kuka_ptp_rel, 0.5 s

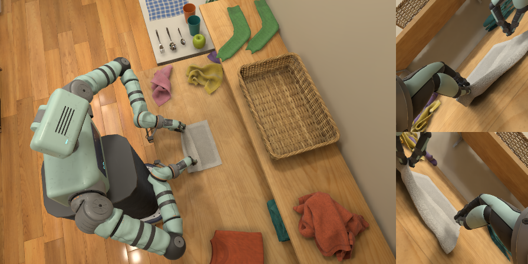R joints 55 47 -84 127 14 -93 121, 437 -71 854, 43 11 -90, 87 21 44, 0, tips 12 39 102, 18 41 105, 3 38 103. L joints 45 52 -74 130 10 -85 111, 431 101 854, 42 -11 -90, -87 22 -43, 0, tips 13 -31 105, 19 -43 106, 4 -43 106. Torso joints 248. Base. Camera 399 -444 2130, 8 37 -93, 96 -28 -4

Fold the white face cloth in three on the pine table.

R: PTP_REL {A1 0.02, A2 -0.27, A3 0.96, A4 0.58, A5 3.61, A6 -1.33, A7 -0.68}
R: GRIP(24.4)
R: SET_thumb({thumb_x -3.7, thumb_y -37.6, thumb_z 8.8})
R: SET_index({index_x 4.3, index_y 33.2, index_z 8.7})
R: SET_middle({middle_x -1.8, middle_y 24.3, middle_z 4.8})
